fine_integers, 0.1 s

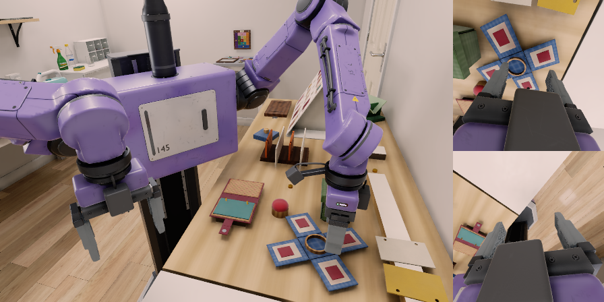R 368 -209 978, 0 0 -100, 0 -100 0, 94. L 492 151 887, -1 0 -100, 63 -78 0, 72. Base. Camera 747 -232 1303, -77 44 -47, 52 85 -5
36801,-20943,97756,-31414,-16,-35,9400,49244,15141,88696,-29630,-10402,170,7230,0,0,0

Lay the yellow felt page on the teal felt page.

36797,-20958,97747,-31417,-17,-21,9400,55374,18541,88883,-29690,-10134,-17,7230,-19,0,-1
